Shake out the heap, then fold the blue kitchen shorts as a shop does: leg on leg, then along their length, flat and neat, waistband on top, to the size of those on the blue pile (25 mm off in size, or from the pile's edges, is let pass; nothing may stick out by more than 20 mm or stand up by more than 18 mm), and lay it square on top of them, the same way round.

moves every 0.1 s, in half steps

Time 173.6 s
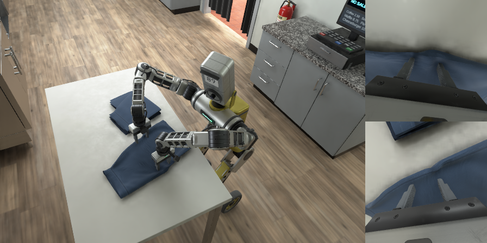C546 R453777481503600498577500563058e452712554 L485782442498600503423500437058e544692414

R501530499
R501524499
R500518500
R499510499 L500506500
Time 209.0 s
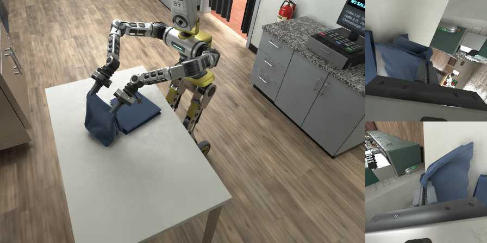C546 R380737528447558438540581542007e406686631 L416737493439558446459419459005e517681519

R522508526 L525508523501498499500
R521504527501502499500 L525504523501498499500
R521502524 L524500521
R521500524501500499500 L524500521500500497500
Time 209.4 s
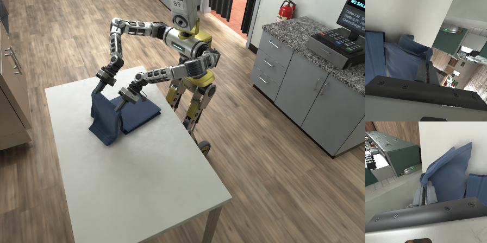C546 R385738533447559439541581542007e404686635 L421738499440559446459419458005e520680518

R521500524 L524500521e511486500
R521500524 L522500520
R520500523 L521498519
R515498519501502499500 L520500517
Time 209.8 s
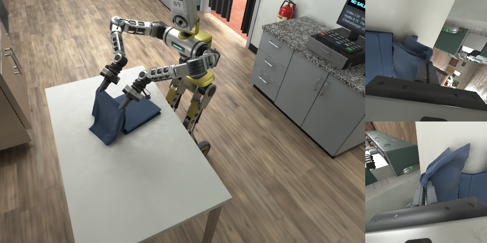C546 R389738538448559439541580543007e403685639 L425738503440559447458420457005e523678518

R513498516 L515500513
R508500511 L511498509501500499500
R504500510 L508498506
hold
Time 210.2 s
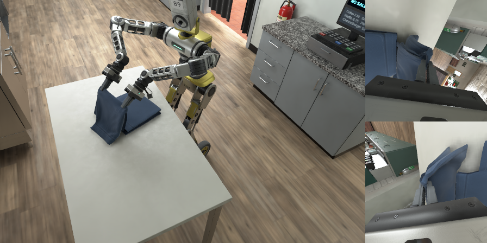C546 R391738540448560439542580543007e403685641 L427738505440560448458420457005e525677517

R500498503
L501498499499498499500
hold
hold
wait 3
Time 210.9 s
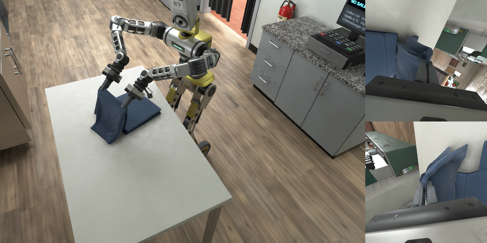C546 R392738540448560439542580543007e403684641 L427738505440560447458420457005e525677517

R501500504 L504498501
R504500507e503490500 L507498504
R508498511e501490504 L511498509
R513498516 L514498511
